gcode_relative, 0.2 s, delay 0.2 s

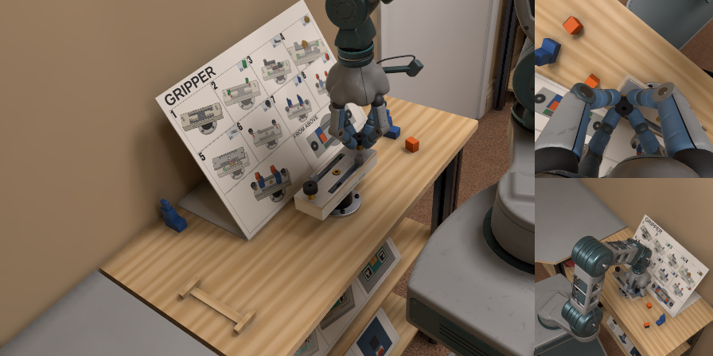R 427 -48 106, 0 0 -100, 6 100 0, 19, tips 0 -19 157, 19 0 157, 0 19 157, -19 0 157. Base. Camera -123 581 722, 62 -46 -64, -68 -72 -14

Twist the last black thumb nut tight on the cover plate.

G91 G1 X0.3 Y0.8 Z0.0 A-0.1 B-0.1 C-25.4 S4.9
